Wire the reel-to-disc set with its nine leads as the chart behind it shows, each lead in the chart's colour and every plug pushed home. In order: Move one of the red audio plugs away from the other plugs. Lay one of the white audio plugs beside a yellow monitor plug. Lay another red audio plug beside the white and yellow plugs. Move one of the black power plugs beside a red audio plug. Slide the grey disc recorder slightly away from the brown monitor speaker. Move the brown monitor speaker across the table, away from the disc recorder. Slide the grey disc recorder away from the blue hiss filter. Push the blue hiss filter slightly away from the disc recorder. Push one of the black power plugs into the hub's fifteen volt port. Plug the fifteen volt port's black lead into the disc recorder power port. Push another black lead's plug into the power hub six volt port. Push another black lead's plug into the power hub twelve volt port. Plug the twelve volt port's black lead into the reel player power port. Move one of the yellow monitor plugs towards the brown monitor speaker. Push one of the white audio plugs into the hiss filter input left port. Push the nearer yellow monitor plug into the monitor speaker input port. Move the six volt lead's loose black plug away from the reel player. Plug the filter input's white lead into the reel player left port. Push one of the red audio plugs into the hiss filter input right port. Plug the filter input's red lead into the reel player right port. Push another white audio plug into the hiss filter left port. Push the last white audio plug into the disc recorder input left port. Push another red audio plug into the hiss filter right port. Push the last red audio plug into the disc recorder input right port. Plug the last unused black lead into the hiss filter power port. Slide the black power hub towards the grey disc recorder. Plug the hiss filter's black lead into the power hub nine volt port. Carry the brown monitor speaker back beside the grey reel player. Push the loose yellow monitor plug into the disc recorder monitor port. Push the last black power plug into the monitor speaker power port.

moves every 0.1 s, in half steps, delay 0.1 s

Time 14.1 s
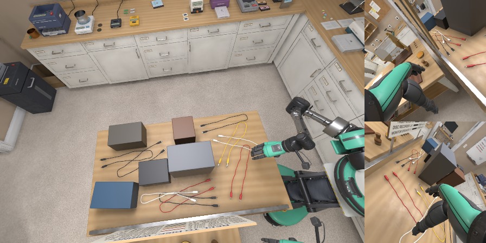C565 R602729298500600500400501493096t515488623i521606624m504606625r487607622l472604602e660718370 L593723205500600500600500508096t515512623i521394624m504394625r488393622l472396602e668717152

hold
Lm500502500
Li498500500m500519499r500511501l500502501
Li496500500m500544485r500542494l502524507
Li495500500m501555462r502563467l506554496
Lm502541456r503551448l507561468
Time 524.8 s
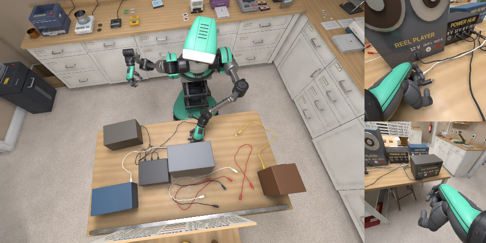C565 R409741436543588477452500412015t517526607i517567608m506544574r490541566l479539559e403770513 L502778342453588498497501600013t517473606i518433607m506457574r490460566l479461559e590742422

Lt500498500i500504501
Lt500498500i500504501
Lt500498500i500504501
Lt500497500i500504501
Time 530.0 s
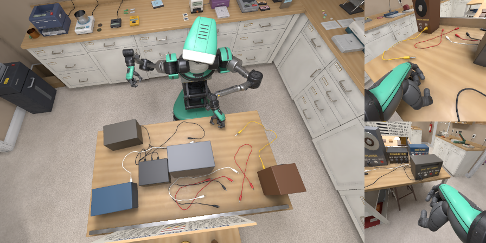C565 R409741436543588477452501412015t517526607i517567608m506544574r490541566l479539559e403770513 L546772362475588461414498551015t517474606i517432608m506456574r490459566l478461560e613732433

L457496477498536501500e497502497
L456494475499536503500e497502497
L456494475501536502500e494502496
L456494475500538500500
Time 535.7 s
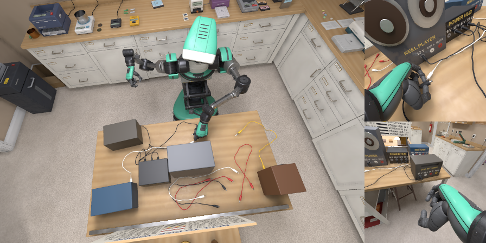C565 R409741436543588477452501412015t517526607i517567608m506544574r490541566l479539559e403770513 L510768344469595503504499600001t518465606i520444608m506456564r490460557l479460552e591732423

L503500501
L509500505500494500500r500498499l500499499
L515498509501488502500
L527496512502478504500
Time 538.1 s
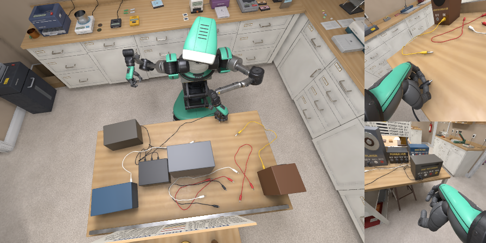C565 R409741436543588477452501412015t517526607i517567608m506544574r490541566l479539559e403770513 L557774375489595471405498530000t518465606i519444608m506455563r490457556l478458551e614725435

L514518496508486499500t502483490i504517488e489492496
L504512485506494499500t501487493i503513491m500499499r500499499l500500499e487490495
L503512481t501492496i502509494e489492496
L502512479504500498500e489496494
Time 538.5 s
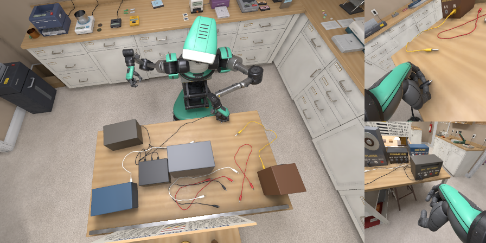C565 R409741436543588477452501412015t517526607i517567608m506544574r490541566l479539559e403770513 L560778374493597475402498521001t518465606i519444608m506454562r490456555l478458550e611722434

L500510480
L500508485502500499500m500501501
L500504489
L499504494t501490495i502510494
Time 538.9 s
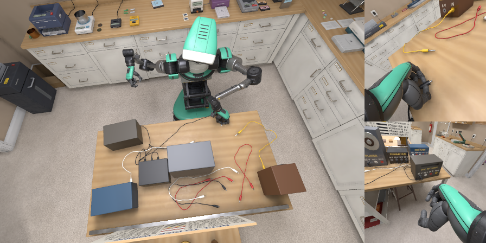C565 R409741436543588477452501412015t517526607i517567608m506544574r490541566l479539559e403770513 L560779371493597476402498521001t518466606i519444608m506455562r490456555l478458550e609722433

Lt501488494i502512492l501500501
Lt501486493i503514491
Lt501484492i502516490
Lt502483490i502517488
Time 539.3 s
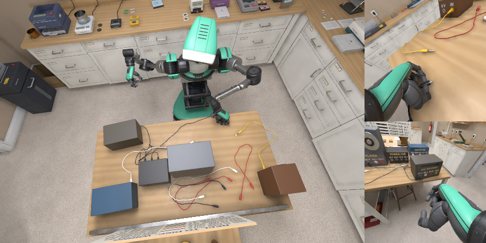C565 R409741436543588477452501412015t517526607i517567608m506544574r490541566l479539559e403770513 L560779370493597476402498521001t518465606i520444608m506455563r490456555l478458551e609722433

Lt502486493i502514491
Lt501495498i501505498
Lt500501500i501500500
Lt500502500i500499500
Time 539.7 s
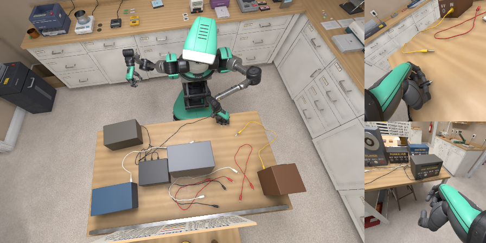C565 R409741436543588477452501412015t517526607i517567608m506544574r490541566l479539559e403770513 L560779370493597476402498521001t517466606i520444608m506455563r490456555l478458551e609722433

Lt500502500i500498500
Lt500503500i500498500
Lt500506500i499493500m500500502r500501501l500501501
Lt499510500i498488499m500501506r500504503l500500503
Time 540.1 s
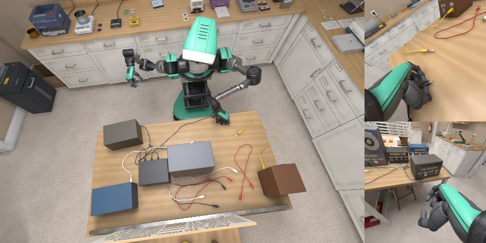C565 R409741436543588477452501412015t517526607i517567608m506544574r490541566l479539559e403770513 L560779370493597477402498521005t517469606i520442608m506455563r490456555l478458551e609722433

Lt500506501i498487500m500502507r500504505l500501504
Lt500501501i498491500m500501507r500501506l501503504
Li498495500m500500505r500500504l501502505
Lt500496499i500504499r500500505
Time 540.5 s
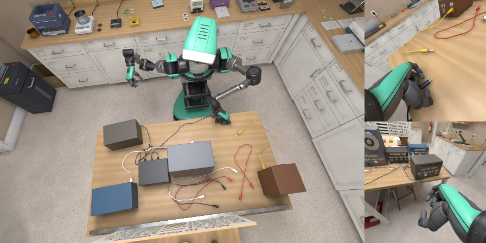C565 R409741436543588477452501412015t517526607i517567608m506544574r490541566l479539559e403770513 L560779370493597476402498521017t517475607i517429607m506457571r490460561l478460556e609722433

Lt501490496i502513496m500500499r500500501l500500501
Lt501484494i503518493m500500497r500499498l500500498
L500498500t501486494i502515494r500500497l501500497
L500490500t499508502i498492504m500500502r500500502l500500502
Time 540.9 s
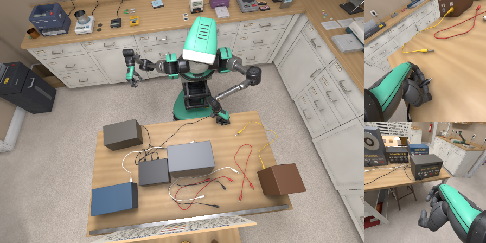C565 R409741436543588477452501412015t517526607i517567608m506544574r490541566l479539559e403770513 L560780370493597477402498521002t518465603i519441603m506457570r490459562l478461557e609723433

L497480499500502500500t499510503i498490505m500500505r500500502l500501503
L488474492498506501500t500512504i498488505m500500503r500500502l500500502
L472472482498514501500t500504502i499497501m500499502r500500502l500500501
L451476469496524502500
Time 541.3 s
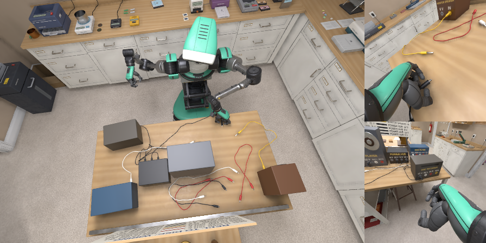C565 R409741436543588477452500412015t517526607i517567608m506544574r490541566l479539559e403770513 L558776369492597476403498524017t517475607i517430609m506457574r490460564l479461559e609721433

L435484456493530503500t500498499
L426490451491534504500e464500483
L424492450491536504500i500501500e463496486
L424492450492538506500
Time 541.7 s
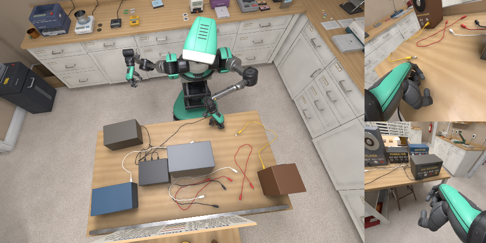C565 R409741436543588477452501412015t517526607i517567608m506544574r490541566l479539559e403770513 L545772360485596475411498545015t517474606i517432608m506456574r490460566l478461559e602721430

L423492449492538506500
L423492449492536506500
L423492449492536508500
L423492449492536508500e461512486
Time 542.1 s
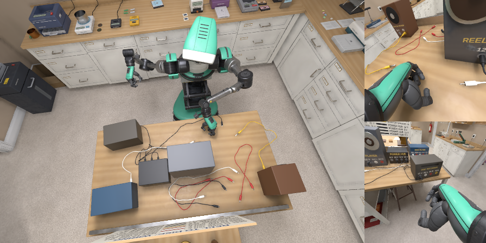C565 R409741436543588477452501412015t517526607i517567608m506544574r490541566l479539559e403770513 L526770348474593476428498569015t517474606i517432608m506456574r490460566l478461559e592723425

L425492448492536508500e459514487
L429498453492534508500e457516486
L438504459494528507500
L457510471496518506500
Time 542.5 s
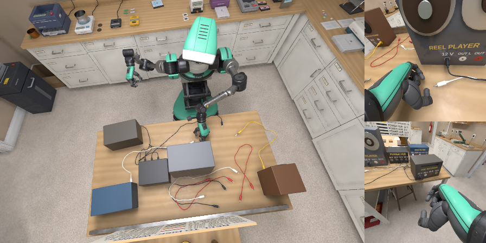C565 R409741436543588477452501412015t517526607i517567608m506544574r490541566l479539559e403770513 L513769339466592479444498583015t517474606i517432608m506456574r490460566l478461559e585725423

L473514483
hold
L497502499498502501500
hold
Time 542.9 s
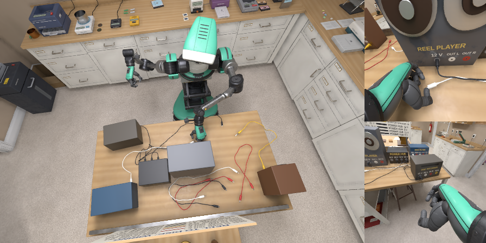C565 R409741436543588477452501412015t517526607i517567608m506544574r490541566l479539559e403770513 L508771335463591480450498586015t517474606i517432608m506456574r490460566l478461559e580728422

hold
L497506497
L491514495
L488522492
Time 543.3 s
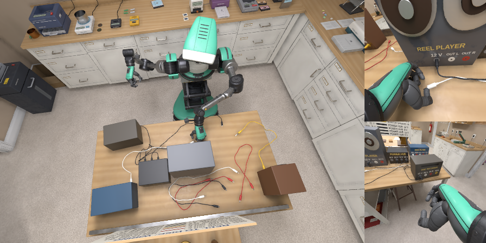C565 R409741436543588477452501412015t517526607i517567608m506544574r490541566l479539559e403770513 L508772335463591480450498587015t517474606i517432608m506456574r490460566l478461559e580729422

L485528491500498500500
L488530492
L490524493
L494516496
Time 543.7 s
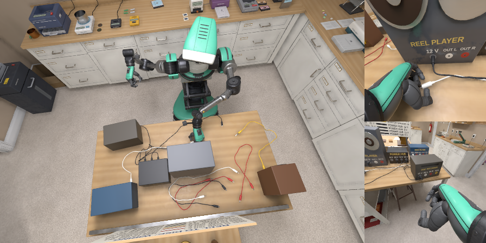C565 R409741436543588477452501412015t517526607i517567608m506544574r490541566l479539559e403770513 L505778333463591480449498586015t517474606i517432608m506456574r490460566l478461559e576732421

L497512499
hold
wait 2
L498502501t500496501i500504501
L498498501
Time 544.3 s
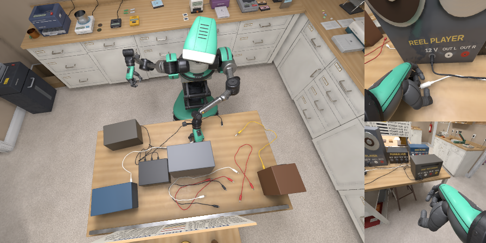C565 R409741436543588477452500412015t517526607i517567608m506544574r490541566l479539559e403770513 L505779333463591479449499586014t517474606i517433607m506456574r490460566l478461559e575733420

Lt500496500i500505500
Li500505500
Lt500498500i500505500
Lt500498500i500505500
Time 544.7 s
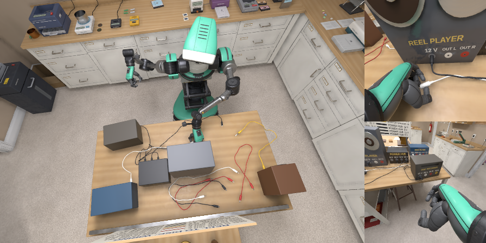C565 R409741436543588477452501412015t517526607i517567608m506544574r490541566l479539559e403770513 L504779333463591480449499586008t517469607i518438608m506456574r490460566l478461559e575733420

Lt500497500i500505500
L501498502t500497500i500505500
L502496504500502500500t500501500i500501500
L504494505500506500500t501494496i501506496m500500498r500500499l501500499
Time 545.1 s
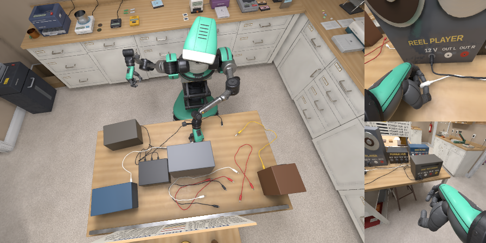C565 R409741436543588477452501412015t517526607i517567608m506544574r490541566l479539559e403770513 L504779333463591480449498586003t517467607i518442608m506456574r490460566l478461559e575733421

L512492512500514500500t502487492i503512491m500500497r500500497l501500497e532490503
L520492520500522500500m500500497e551490506
L523496527500530500500t501493497i501507497m500500497r500500497l501500497e563496509
L524498529501532502500t500495497i501506497m500500497r500500497l501499497e563502509
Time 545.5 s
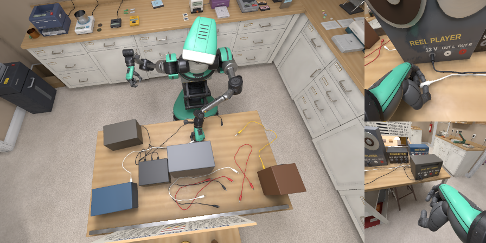C565 R409741436543588477452501412015t517526607i517567608m506544574r490541566l479539559e403770513 L506778335461591483458499591001t518466605i519444607m506456572r491460563l479461557e581732421

L523502527501528502500m500500497e554504509
L521504523500522500500t501494497i502507496m500500497r499500497l500500498
L518502521500518500500t501495497m500500497r499500497l500500498
L517502519500516500500i501507496m500500497l500500498
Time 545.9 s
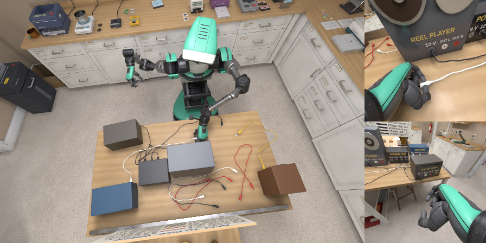C565 R409741436543588477452501412015t517526607i517567608m506544574r490541566l479539559e403770513 L511778342459591492478499597001t518466606i519443607m506456567r490460560l479460554e594732424

L517502519500516500500m500500497r500499498l500499498
L516502517501514502500m500500497
L512502512501510502500
L510502509502506499500m500499499r500499499l500499499
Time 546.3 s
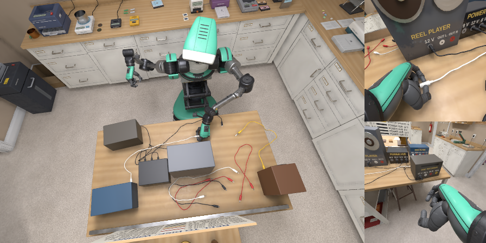C565 R409741436543588477452501412015t517526607i517567608m506544574r490541566l479539559e403770513 L515779345457590496488499599001t518466606i519443607m506456564r490459557l479459552e600734426

L504500505502504499500
L501500502500502500500
Lr500498499
hold
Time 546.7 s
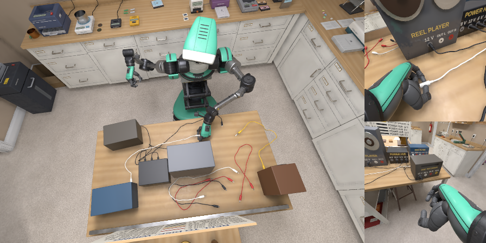C565 R409741436543588477452501412015t517526607i517567608m506544574r490541566l479539559e403770513 L515779346458591498490498600001t518466606i519443607m506455563r490459556l478459551e601734426

R502500499 Lt500496498i501505497r500499500
R513502490500498500500 Lt500499499i500502499r500501500
R526506475500496500500 Lt500501500i500499500
R546514456500492500500 Lt500502500i500499500r500501500
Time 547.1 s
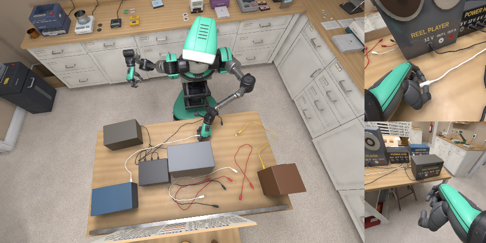C565 R411741434543588478453500412015t517526607i517567608m506544574r490541566l479539559e403770513 L515779346458591497490498600002t518466606i518443607m506455563r490458556l478459551e601734426

R563518440500488500500 Lt500502500i500499500
R574520430499486498500e481484476 Lt500503500i500498500
R580522428499486498500e477480462 L500498500t500506501i499493499m500501502r500501502l500501501
R580522428499488498500 L501490502t499507500i499492500m500501505r500501504l500501503
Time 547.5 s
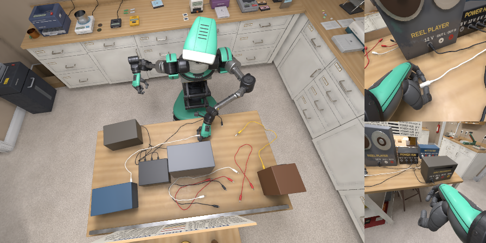C565 R424745422545587482461501408015t517526607i517567608m506544574r490541566l479539559e400767510 L515779346458591497490498600006t518469606i518440608m506455563r490458556l478459551e601734426

R579520426499488498500 L504478505t499504500i499493500m500502507l500502506
R579522426499488498500 L517462514500496500500m500501507r500501506
R579522426497486499500 L531448526500494500500m500500506
R580522428497486499500e477458432 L546438541500490500500r500500504l501500502e549466533
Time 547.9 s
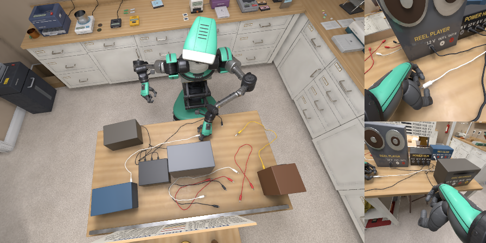C565 R441750407547587487470502405015t517526607i517567608m506544574r490541566l479539559e395760500 L517774348458590497489498599015t517474606i517432607m506457571r491460562l478461556e602732427

R580522428499488498500e481458421 L556434552501488502500r500500502e557464541
R580520428499488498500e486454414 L562432556501488502500r499500502l501500502e563466549
R579520426497488499500 L562432558500488500500l500500502
R579522426497488499500 L564432557500486500500
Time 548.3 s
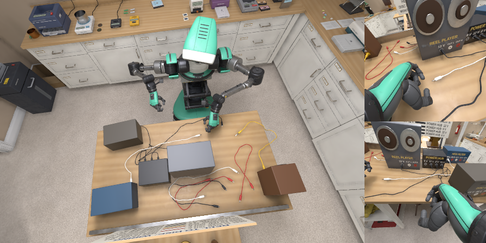C565 R457754393549587491479502402015t517526607i517567608m506544574r490541566l479539559e390750484 L529760359457590492480499598015t517474606i517432607m506457574r490460565l479461558e614725435

R579522426497488499500 L565436559501486502500m500500501
R579522426499488498500 L567444562501488502500
R582522427499488498500 L570458565500490500500e552490564
R582522427497486499500 L576472569501490497500
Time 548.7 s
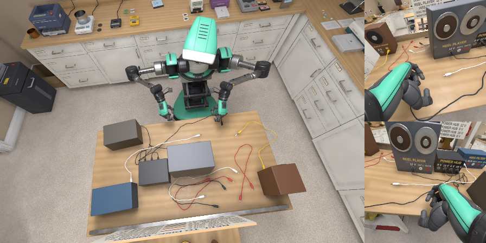C565 R474759378550586496489502401015t517526607i517567608m506544574r490541566l479539559e392741464 L542747371456589487471499596015t517474606i517432607m506457574r490460566l479461559e625722446

R579520426497486499500 L578484573502492499500
R579520426499488498500 L580490574502492499500
R579520426499488498500e552478414 L580490574502492499500
R579522426497488499500 L580490574501490497500
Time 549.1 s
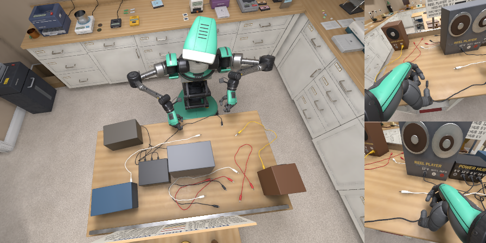C565 R490764363551586502499503400015t517526607i517567608m506544574r490541566l479539559e400736444 L559744386457589484464500593015t517474606i517432607m506457575r490460566l479461559e637724462

R577520427497488499500 L579490575501492497500
R572524436499490498500 L579490575504492498500
R564526448499492498500 L579490575504492498500
R545524467 L579490575501492497500
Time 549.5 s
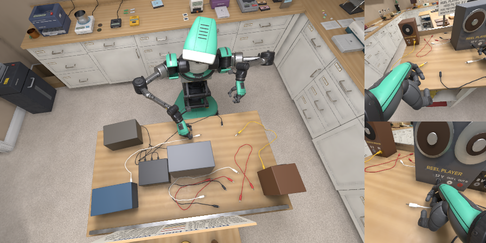C565 R507770348551586507509503400015t517526607i517567608m506544574r490541566l479539559e416734425 L577741403459589481457499590015t517474606i517432607m506457575r490460566l479461559e646734486

R525518482497498499500 L579490575501492497500
R510510493 L579490575502490499500
L578490573502490499500e492554582
Re502492499 L580490572502492499500e484562573
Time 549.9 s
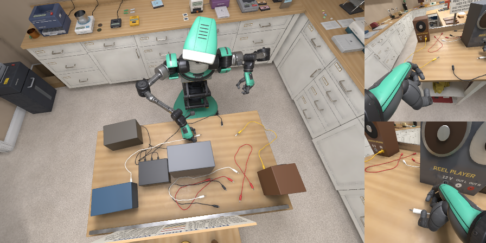C565 R511773346551586507510502400015t517526607i517567608m506544574r490541566l479539559e419735423 L592740417461589479452500588015t517474606i517432607m506457575r490460566l479461559e646742501

L580490572502492499500e481558565
L579488575502492499500e475548568
L579490575504492498500e473542564
L579490575502492499500e466532567
